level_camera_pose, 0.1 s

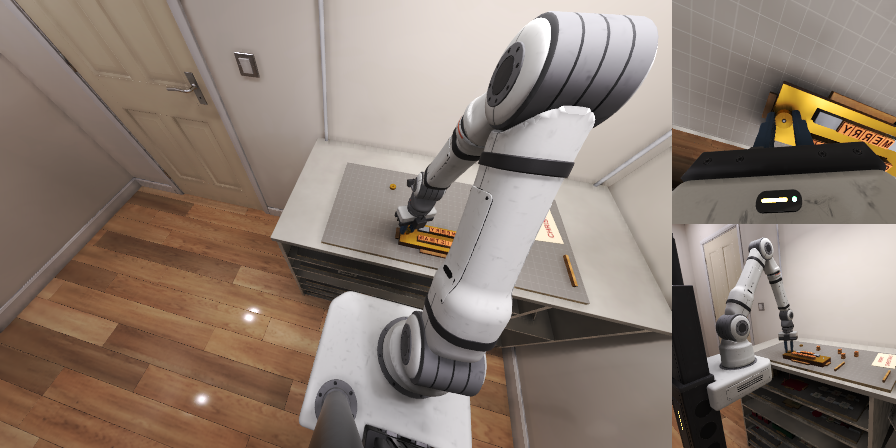R 248 671 403, 0 100 0, 98 0 20, 23. Base. Camera 1574, 0 84 54, 100 0 0
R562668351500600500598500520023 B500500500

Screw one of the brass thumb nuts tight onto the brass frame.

R562668350500600500597500475000
